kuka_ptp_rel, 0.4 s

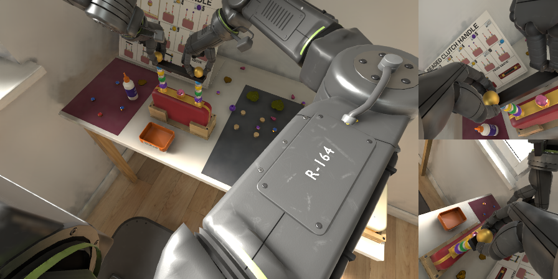R joints 91 26 -97 74 128 -69 -73, 532 -36 256, 0 0 -100, -37 93 0, 17, tips 14 26 104, 20 57 105, 5 54 104, -8 34 48, -18 35 43. L joints 109 30 -118 113 59 -69 102, 530 86 256, 0 -1 -100, -99 -17 0, 17, tips 12 -24 104, 20 -53 105, 5 -53 104, -8 -34 48, -18 -34 44. Torso joints 787. Base. Camera 149 -220 644, 47 17 -87, 41 -91 4

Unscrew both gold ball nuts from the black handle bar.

R: PTP_REL {A1 -0.05, A2 -0.04, A3 0.04, A4 -0.15, A5 0.00, A6 -0.08, A7 -0.08}
R: GRIP(2.0)
R: SET_ring({ring_x -0.9, ring_y 0.9, ring_z -0.9})
L: PTP_REL {A1 -0.18, A2 0.02, A3 0.22, A4 -0.10, A5 -0.04, A6 -0.23, A7 0.00}
L: GRIP(2.0)
L: SET_thumb({thumb_x -0.8, thumb_y 3.4, thumb_z 2.1})
L: SET_index({index_x 0.1, index_y -1.0, index_z 0.8})
L: SET_middle({middle_x -0.1, middle_y -2.1, middle_z 1.3})
L: SET_ring({ring_x -1.1, ring_y -0.9, ring_z -0.9})
L: SET_little({little_x -0.3, little_y -0.7, little_z -1.1})
